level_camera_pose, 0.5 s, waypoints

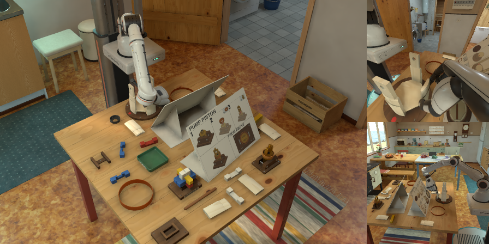R -181 1359 1644, -35 86 38, 73 0 68, 30, tips 22 32 176, 21 103 177, 9 64 89, -14 61 79, -31 59 72. Base. Camera 1464, 0 68 74, 100 0 0
R455840661465586538573500568030t500500500i500500500m500500500r500500500l500500500 B500500500

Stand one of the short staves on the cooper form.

R455840661463586535568499574015t500530492i504471492l501499501
